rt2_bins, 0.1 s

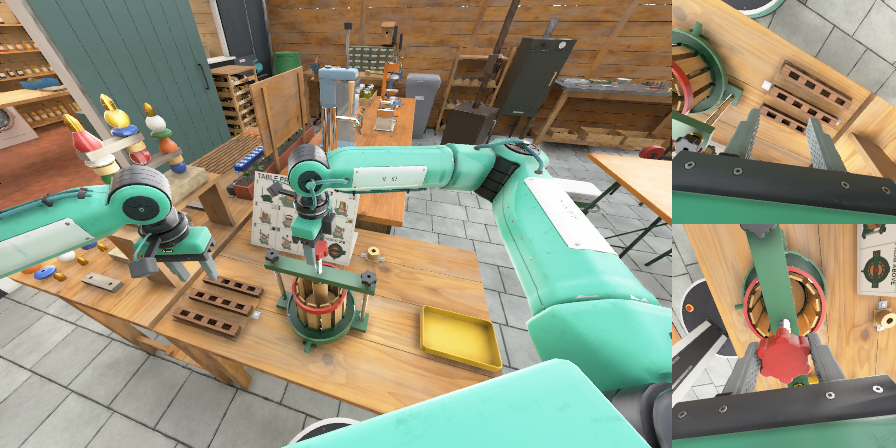R 487 -56 299, -1 0 -100, 85 -52 0, 52. L 483 201 293, 1 0 -100, 20 98 0, 51. Base. Camera 137 -19 698, 72 -18 -67, -23 -97 0

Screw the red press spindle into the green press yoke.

0 128 128 128 128 128 128 168 128 128 128 128 128 128 136 128 128 128
